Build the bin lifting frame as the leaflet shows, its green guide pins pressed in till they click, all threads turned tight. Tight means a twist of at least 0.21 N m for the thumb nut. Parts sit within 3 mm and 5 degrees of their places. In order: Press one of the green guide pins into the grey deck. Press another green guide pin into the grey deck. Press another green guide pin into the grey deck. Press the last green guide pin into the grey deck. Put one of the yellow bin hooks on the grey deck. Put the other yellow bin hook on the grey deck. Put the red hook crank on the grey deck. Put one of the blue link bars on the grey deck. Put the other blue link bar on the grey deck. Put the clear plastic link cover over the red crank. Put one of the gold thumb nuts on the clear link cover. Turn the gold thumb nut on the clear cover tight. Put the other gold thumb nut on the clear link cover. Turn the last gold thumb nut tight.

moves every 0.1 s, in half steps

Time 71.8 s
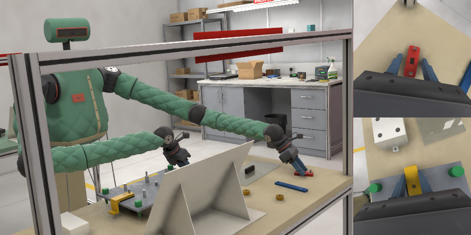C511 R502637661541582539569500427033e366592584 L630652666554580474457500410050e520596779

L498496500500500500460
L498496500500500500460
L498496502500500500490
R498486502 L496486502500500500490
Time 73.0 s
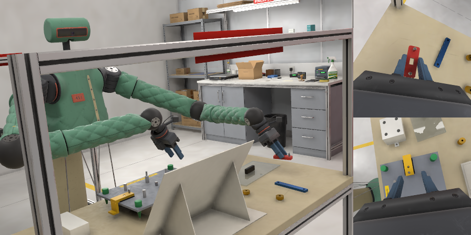C511 R490615643539584538570500428048e351578576 L606632670550579466443500418029e522596803

R443472407498498502500 L386470486500518502500
R443476409498498502500 L386474484500518500500
R441480409498498502500 L384478483500518500500
R442484411498498502500 L386480480500518502500
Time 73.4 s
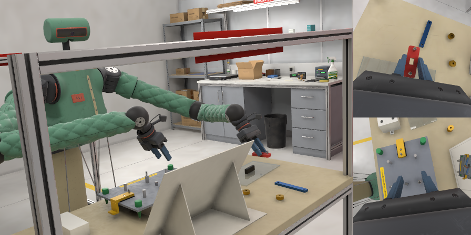C511 R478610623538585537571500429048e335572572 L582627667545579460433500426029e521597810

R441486409498498504500 L384482479500518502500
R442488411498496504500 L383486477500516500500
R439492409496498502500e449480497 L383490475500518500500
R442494411496498502500e454480498 L387490474500518502500
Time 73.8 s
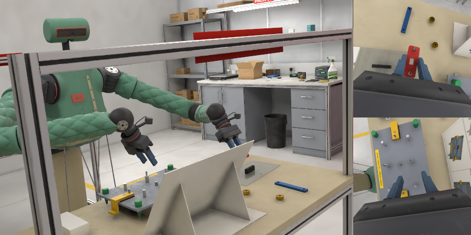C511 R466609603535586537572500431048e320568571 L557624662540580454424500435029e520600811

R441494407 L385492474500518502500
R441496409498498502500 L385492472500518500500
R441500409496498502500 L385496471500518500500
R444500411496498502500 L389496470500516500500
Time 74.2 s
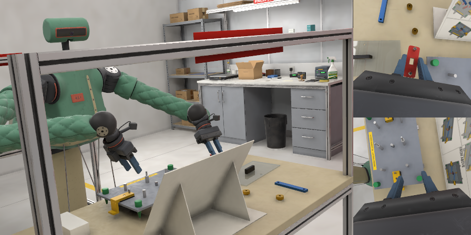C511 R453608583534587536573500432048e307564572 L533623656533580450417500445029e518603807

R441502409496498502500 L387498468500518500500
R444504415498498502500 L388498466500518502500
R451506422498498502500e486492501 L392500466500516502500e491516449
R458506438 L392502464500516500500e491516445
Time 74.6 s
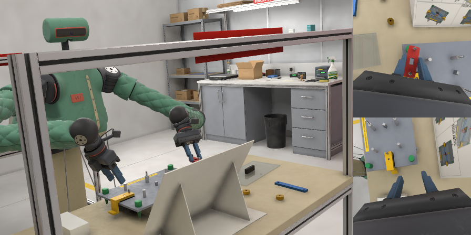C511 R441610564532588536574500433048e299561573 L508623648526580446410500456029e516607799

R472504458498500502500 L394504462500518500500e486518441
R484502479 L394506460500518500500e482522435
R493498493498500500500 L396510457500516500500e480522432
L401512455498516500500
